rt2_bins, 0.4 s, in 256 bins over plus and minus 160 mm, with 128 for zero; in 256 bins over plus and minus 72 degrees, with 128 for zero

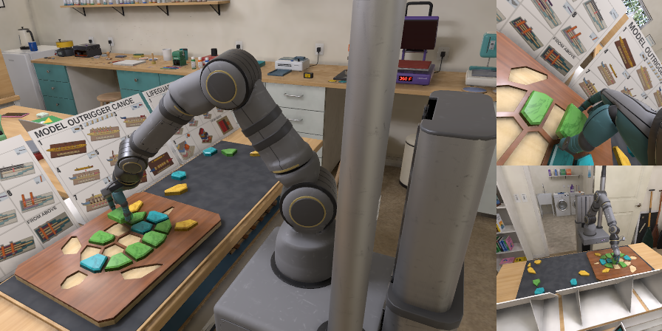R 554 39 78, 0 -1 -100, 97 -24 0, 36, tips 13 6 104, 13 71 106, 5 37 53. Base. Camera -135 579 589, 44 -79 -44, -88 -47 -4

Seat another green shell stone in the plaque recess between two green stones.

0 131 132 117 128 129 130 190 128 128 128 128 128 128 128 128 128 128 128 128
